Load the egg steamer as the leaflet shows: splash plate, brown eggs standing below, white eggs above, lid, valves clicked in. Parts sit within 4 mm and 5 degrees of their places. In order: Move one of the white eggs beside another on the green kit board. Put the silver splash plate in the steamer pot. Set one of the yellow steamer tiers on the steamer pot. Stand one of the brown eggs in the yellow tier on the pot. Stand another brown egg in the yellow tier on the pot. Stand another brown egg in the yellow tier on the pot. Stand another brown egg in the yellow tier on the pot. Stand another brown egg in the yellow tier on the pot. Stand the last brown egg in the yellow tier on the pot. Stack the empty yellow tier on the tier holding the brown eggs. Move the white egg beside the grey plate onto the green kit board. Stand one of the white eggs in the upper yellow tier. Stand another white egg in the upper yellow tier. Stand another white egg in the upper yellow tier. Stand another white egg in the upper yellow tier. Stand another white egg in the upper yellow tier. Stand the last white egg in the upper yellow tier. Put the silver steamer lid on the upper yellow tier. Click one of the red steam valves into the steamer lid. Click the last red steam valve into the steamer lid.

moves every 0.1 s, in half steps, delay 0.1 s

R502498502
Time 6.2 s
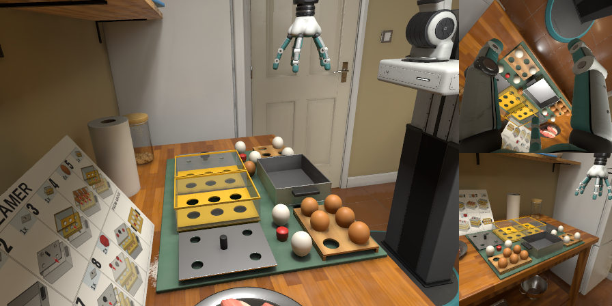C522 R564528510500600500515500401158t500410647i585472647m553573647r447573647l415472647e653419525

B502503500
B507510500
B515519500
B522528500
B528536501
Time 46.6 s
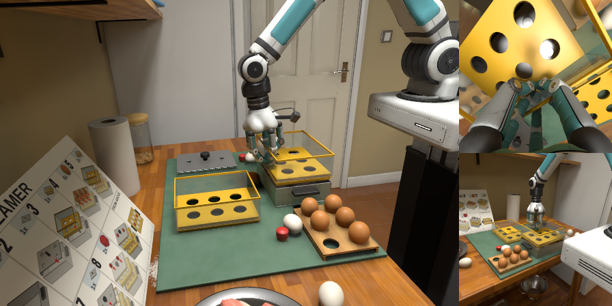C522 R526584447516599498402516491013t500491645i511498647m509514647r492516647l492500651e590451458

R502506502
R502506502
R502506502
R502506502
R502506502
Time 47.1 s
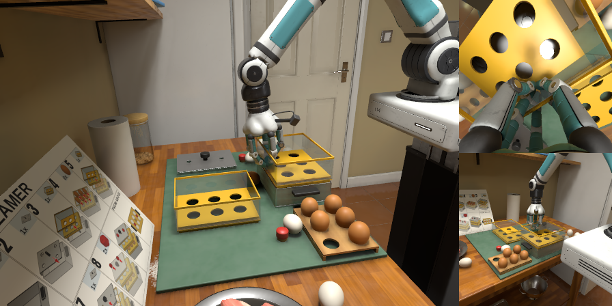C522 R526586447516599498402516491013t500491645i511498647m509514647r492516647l492500651e588452457

R502506502
R502504502
Rl506504496
hold
hold
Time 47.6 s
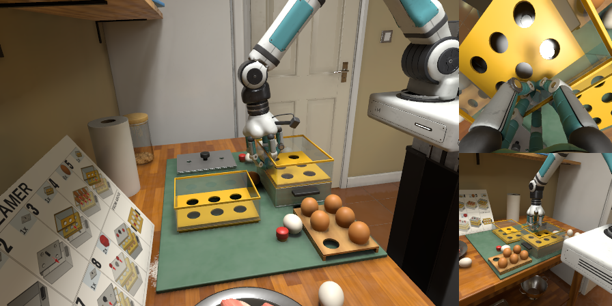C522 R526587447516599498402516491013t500491645i511498646m509514647r492515647l492500650e587453457

Rl505504497
hold
hold
R504500504
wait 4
Rl505504497
Rt500496500i502501499m499498498r499497498l498502499
Rt500485501i512498501m504504499r495503499l486498500
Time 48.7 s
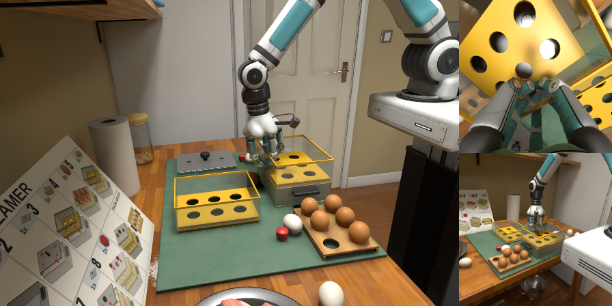C522 R526587447516599498402516491013t500491645i511498646m509514647r492515647l492500650e587453457

Rt500479501i518496501m507508500r492507500l475495501
Ri517495501m507508500r492507500l478494497
Rr494506500l484494496
Rt500498500i504497500m502502500r498502500l494495496
Ri500499500l500497500
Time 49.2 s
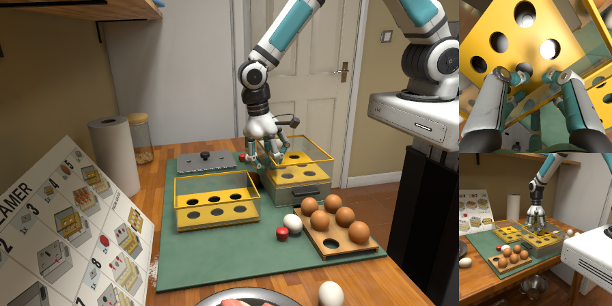C522 R527587447517599498402517491041t500470646i529493647m516522646r484523646l470494646e587453457

Rt500501500l502499501
Ri498500500l503500501
Rt500501500
Ri499499500
Rl501499500
Rl501499500
Rt500501501i499500500l501499500
hold
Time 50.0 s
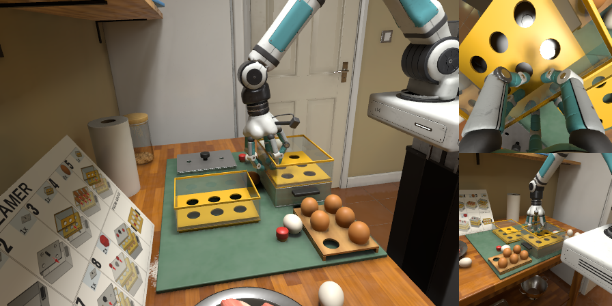C522 R527587447517599498402517491040t500472647i526492647m516522646r484522646l473492647e587453457

hold
R502482502
R502464502
R502452502
R502446502
R500450502
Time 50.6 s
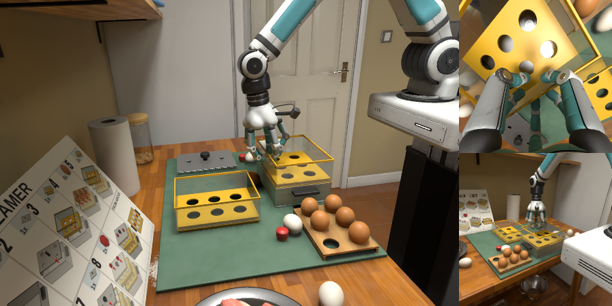C522 R526576447516599498402516491039t500472647i526492647m516522646r484522646l473492647e593449458

R502462502
R502480502
hold
R502498500
hold
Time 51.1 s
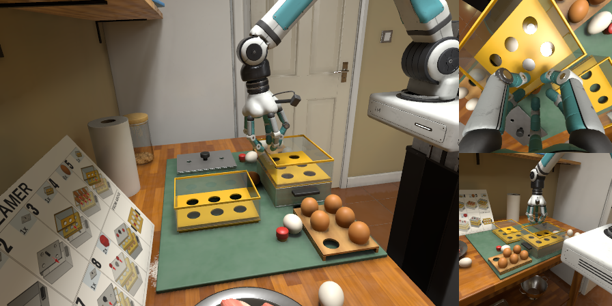C522 R526573447517599498402516491039t500472647i526492647m516522646r484522646l473492647e595447458

hold
hold
Rt500497501i505498501m502503502r498502502l496498501
Rt500482505i522492505m510515505r489514505l477492505
Rt500463505i551483503m523532505r476532505l452484503
Rt500451500i567478491m531543499r471541500l433478491
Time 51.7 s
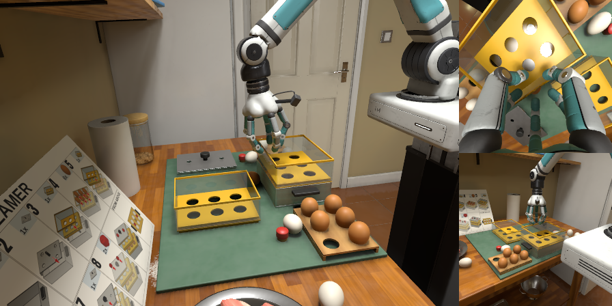C522 R527573447517599498402517491073t500455652i547485652m526536651r474535651l453484652e595447458

Rt500457495i560481482m527537495r473538495l440481482
Rt500473494i541487479l459487479
Rr492511496
Rl489497491
Rt500498500i504499496
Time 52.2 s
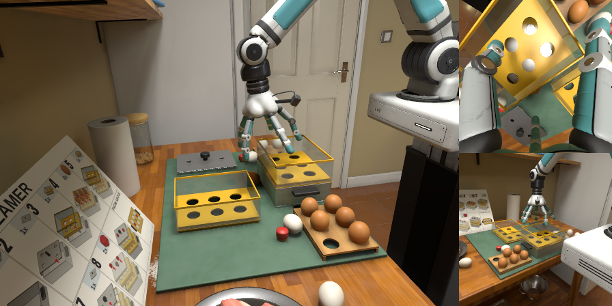C522 R527573447517599498402517491158t500411647i610464632m552572647r448572647l390464631e595447458

Rt500499500l497499498
R502498500t500507500i502499498m499498500r501498500
R507496493500494500500t500511500m497495500r504495500
R510494483500488500500t500512500m495493500r505493500
R512494477498486500500t500509500m494492500r506492500
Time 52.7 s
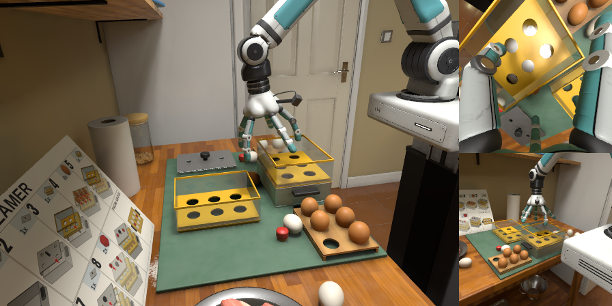C522 R527572445517599499402517487149t500420647i613463629m549568647r451568647l388464630e596447457

R512494475498486500500t500507500m494492500r506491500
R512494473500486500500t500505500m494491500r506491500
R510492475500486500500t500504500m494491500r507491500
R510492475500484498500t500505500m493491500r507491500
R512494475498484498500t500506500m493491500r507491500
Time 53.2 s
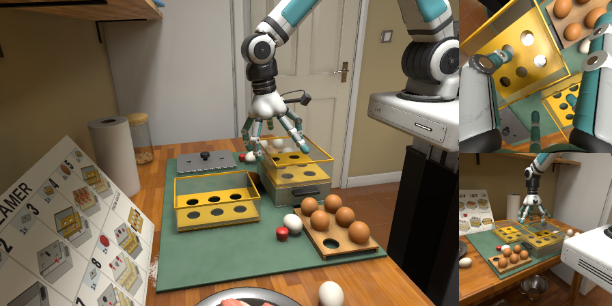C522 R530571437518598502405517473121t500430647i613463629m540554647r461554647l388464630e598446454

R512494473498486500500t500507500m493491500r507491500
R512494475500486500500t500507500m493491500r507491500
R512494475500484500500t500508500m493491500r507490500
R512494475498484498500t500508500m493491500r507490500
R512494475498486498500t500508500m493490500r507490500
